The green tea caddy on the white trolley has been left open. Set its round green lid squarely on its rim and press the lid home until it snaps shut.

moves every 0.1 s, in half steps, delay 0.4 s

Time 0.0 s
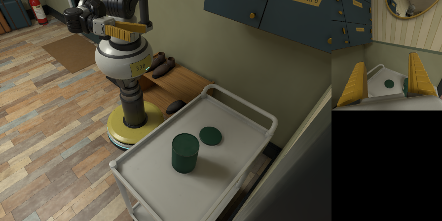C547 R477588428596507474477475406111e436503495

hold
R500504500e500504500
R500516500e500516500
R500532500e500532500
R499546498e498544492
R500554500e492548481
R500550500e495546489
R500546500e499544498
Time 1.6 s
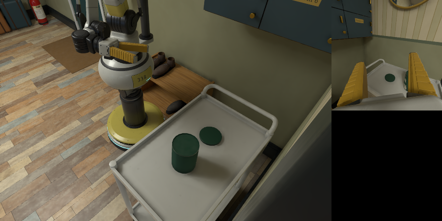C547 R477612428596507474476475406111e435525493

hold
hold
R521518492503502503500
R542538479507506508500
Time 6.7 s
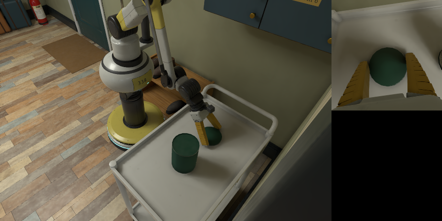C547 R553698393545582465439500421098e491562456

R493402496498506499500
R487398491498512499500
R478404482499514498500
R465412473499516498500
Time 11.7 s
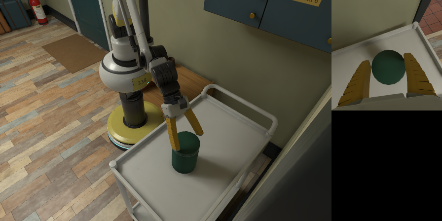C547 R519658358534582454419500441070e464542466

R500508500
R500512500
R499512498
R501512498
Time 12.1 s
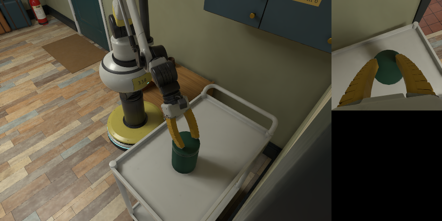C547 R519658358534582454419500441051e464542466

R501514498
R501520498
R501524496
R501526496
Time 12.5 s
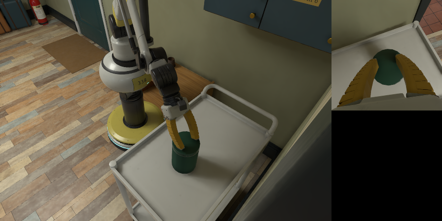C547 R519660358534582454419500441051e465543464

hold
hold
R500496500501500502540
R495466506501500502540
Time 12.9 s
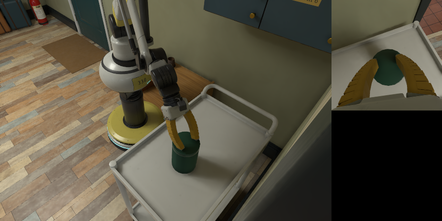C547 R519661358534582453419500441051e465543464

R487428519500500500540
R475404535500500500540
R470416540500500500540
R472442540500500500540
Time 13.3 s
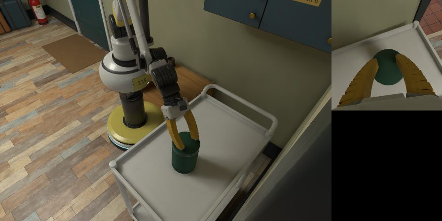C547 R519658358533582454419500441051e464542466

R481468527499500498525
hold
hold
hold
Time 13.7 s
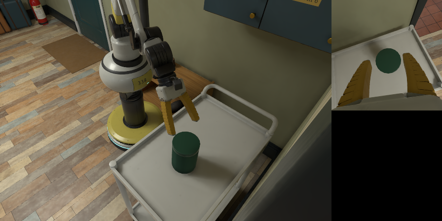C547 R514641366533582454419500441091e457533481

hold
hold
hold
hold
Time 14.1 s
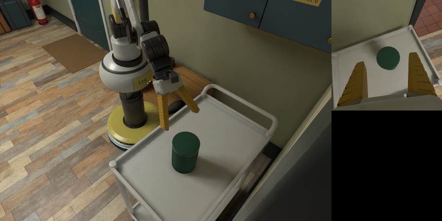C547 R513640368534582454419500441111e456532483

hold
hold
hold
hold
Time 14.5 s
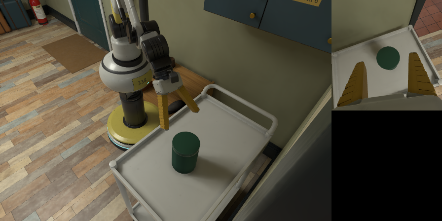C547 R513640368534582454419500441111e456532483

hold
hold
hold
hold
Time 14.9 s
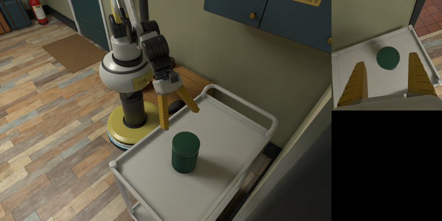C547 R513640368534582454419500441111e456532483

done
